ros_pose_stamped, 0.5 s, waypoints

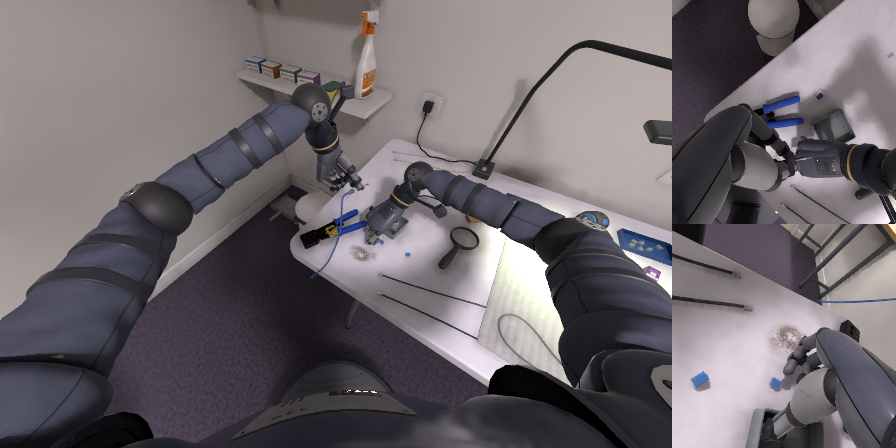R 496 -181 750, 4 -4 -100, -44 89 -5, 45, tips 15 -8 123, 18 60 105, 7 43 67, -10 40 59, -21 40 54. L 539 -101 937, -38 -66 -65, -58 -38 72, 0, tips 16 -39 124, 17 -51 125, 7 -45 63, -10 -43 56, -22 -42 50. Base. Head -6 52. Camera 121 -6 1320, 62 -6 -78, -10 -100 0
right_pose: {position: {x: 0.4965, y: -0.1808, z: 0.7498}, orientation: {x: -0.228, y: 0.973, z: -0.022, w: 0.015}}
right_gripper: {position: 0.0453}
right_thumb: {thumb_x: 0.0154, thumb_y: -0.0085, thumb_z: 0.1233}
right_index: {index_x: 0.0184, index_y: 0.0604, index_z: 0.1052}
right_middle: {middle_x: 0.0065, middle_y: 0.0432, middle_z: 0.0669}
right_ring: {ring_x: -0.0095, ring_y: 0.0400, ring_z: 0.0592}
right_little: {little_x: -0.0209, little_y: 0.0395, little_z: 0.0538}
left_pose: {position: {x: 0.5391, y: -0.1010, z: 0.9374}, orientation: {x: 0.829, y: -0.370, z: -0.042, w: 0.417}}
left_gripper: {position: 0.0000}
left_thumb: {thumb_x: 0.0163, thumb_y: -0.0387, thumb_z: 0.1239}
left_index: {index_x: 0.0175, index_y: -0.0511, index_z: 0.1255}
left_middle: {middle_x: 0.0066, middle_y: -0.0449, middle_z: 0.0628}
left_ring: {ring_x: -0.0100, ring_y: -0.0432, ring_z: 0.0556}
left_little: {little_x: -0.0219, little_y: -0.0421, little_z: 0.0505}
base: {forward: 0.0000, left: 0.0000, turn_left: 0.000}
head: {pan: -0.099, tilt: 0.901}

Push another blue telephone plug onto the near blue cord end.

right_pose: {position: {x: 0.4951, y: -0.1821, z: 0.7487}, orientation: {x: -0.232, y: 0.973, z: 0.000, w: 0.002}}
right_gripper: {position: 0.0229}
right_thumb: {thumb_x: 0.0153, thumb_y: 0.0099, thumb_z: 0.1260}
right_index: {index_x: 0.0185, index_y: 0.0584, index_z: 0.1052}
right_middle: {middle_x: 0.0066, middle_y: 0.0442, middle_z: 0.0634}
right_ring: {ring_x: -0.0100, ring_y: 0.0415, ring_z: 0.0564}
right_little: {little_x: -0.0212, little_y: 0.0411, little_z: 0.0509}
left_pose: {position: {x: 0.5418, y: -0.1021, z: 0.9358}, orientation: {x: 0.830, y: -0.369, z: -0.043, w: 0.417}}
left_thumb: {thumb_x: 0.0196, thumb_y: -0.0487, thumb_z: 0.1208}
left_index: {index_x: 0.0185, index_y: -0.0413, index_z: 0.1213}
left_middle: {middle_x: 0.0066, middle_y: -0.0450, middle_z: 0.0627}
left_ring: {ring_x: -0.0103, ring_y: -0.0426, ring_z: 0.0558}
left_little: {little_x: -0.0213, little_y: -0.0417, little_z: 0.0507}
base: {forward: 0.0001, left: 0.0000, turn_left: 0.000}
